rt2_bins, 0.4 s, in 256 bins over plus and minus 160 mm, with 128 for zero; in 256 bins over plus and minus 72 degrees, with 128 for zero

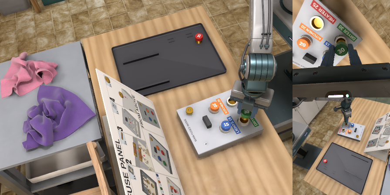R 519 369 98, 0 0 -100, -70 71 0, 31. Camera 906 787 999, -11 -55 -83, -93 34 -11

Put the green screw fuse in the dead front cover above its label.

0 129 128 113 128 128 128 207
